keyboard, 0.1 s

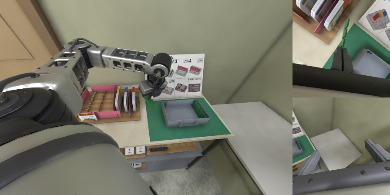R 470 -58 -52, 54 50 68, 84 -39 -38, 110. L 11 333 364, -18 93 31, 88 1 48, 2. Base. Head 42 43. Camera 501, 0 68 73, 100 0 0

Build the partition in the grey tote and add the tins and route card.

L> d21 f4 w1 e4 x2
